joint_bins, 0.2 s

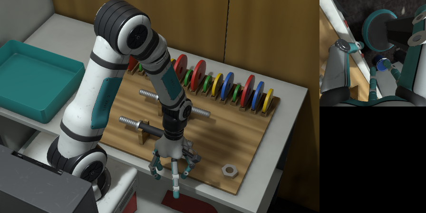R joints 21 24 138 -10 32 -120, 315 -121 93, -26 0 -97, -30 95 8, 64, tips 0 -48 147, 113 -37 129, 21 30 147, -21 30 147, -113 -37 129. Torso joints 737. Base. Camera -482 -537 1354, 60 33 -73, 45 -89 -3

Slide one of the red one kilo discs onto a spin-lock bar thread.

127 131 127 128 126 129 70 128 134 127 128 128 128 125 123 127 131 123 127 128 128 128 128 128 128 128
